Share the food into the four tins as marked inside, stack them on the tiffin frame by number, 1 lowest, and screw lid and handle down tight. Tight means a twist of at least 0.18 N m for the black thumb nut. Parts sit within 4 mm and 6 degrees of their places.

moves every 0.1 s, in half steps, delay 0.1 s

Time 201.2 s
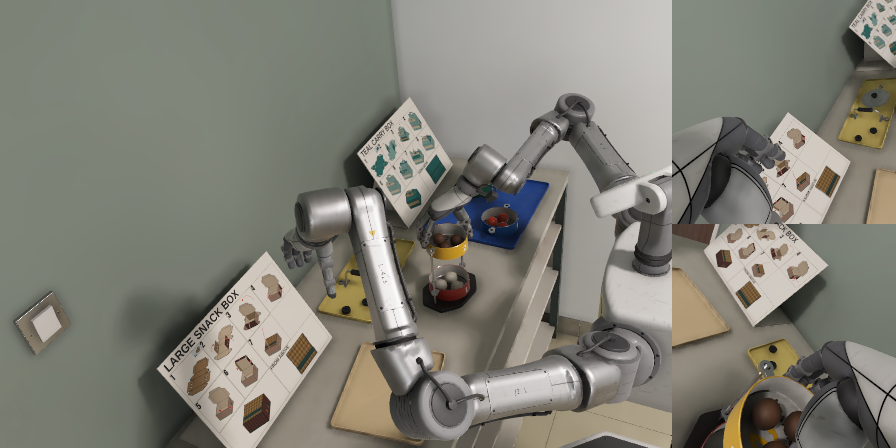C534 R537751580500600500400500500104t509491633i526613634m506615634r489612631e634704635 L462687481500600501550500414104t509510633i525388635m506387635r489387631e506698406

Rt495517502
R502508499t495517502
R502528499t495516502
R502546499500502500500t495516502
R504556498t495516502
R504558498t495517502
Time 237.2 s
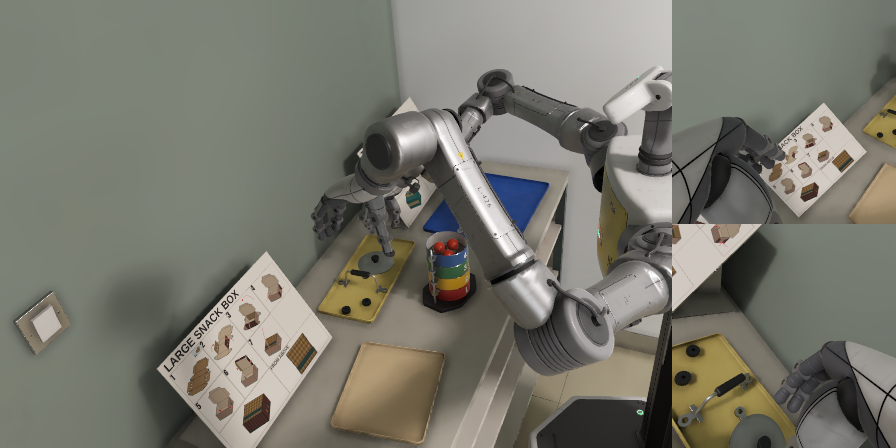C534 R495759613501600500401501512045t514521634i525582635m507582635r489543570e591691665 L486651458500600500577500436104t509510633i525388635m506387635r489387631e553663402

R467596546501520502500
R471592540499518503500
R479574528501514502500
R489554515501508502500
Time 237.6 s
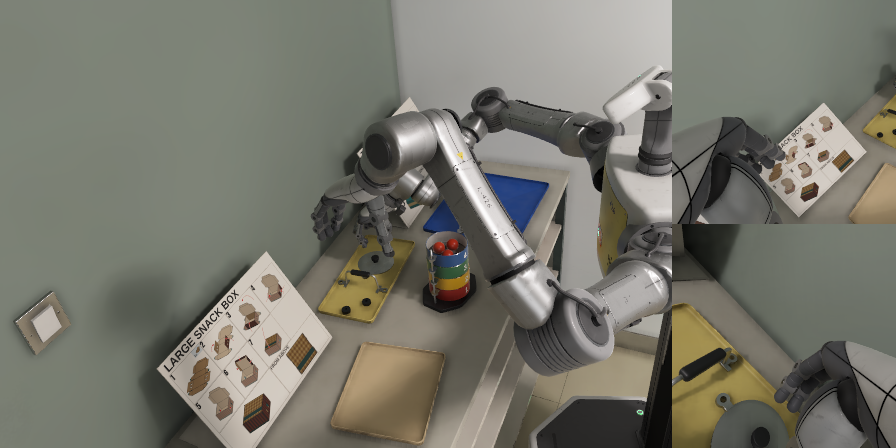C534 R488778622501600500403501526048t513519634i526583636m507583635r489543571e587703663 L486651458500600500577500436104t509510633i525388635m507387635r489387631e553663402

R498526505
R503508501
hold
R502498499
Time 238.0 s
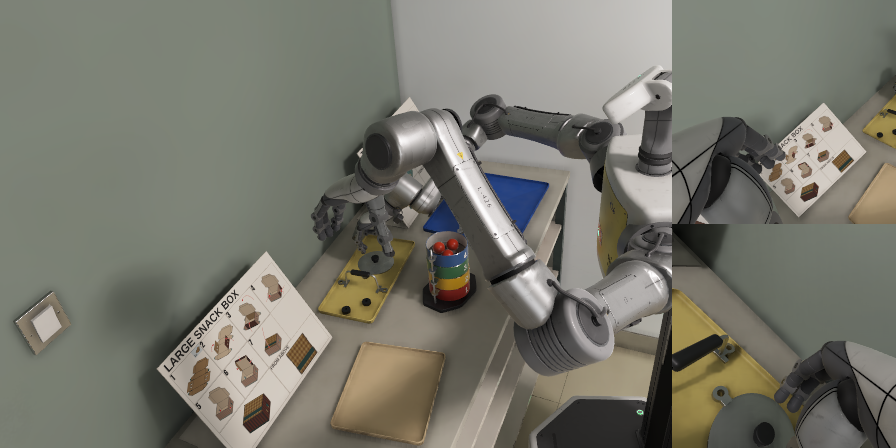C534 R487784623500600500404500528048t513519634i526583636m507583635r489543571e586709662 L486651458500600501577500436104t509510633i525388635m507387635r489387631e553662402

hold
hold
R500498500
R501498497
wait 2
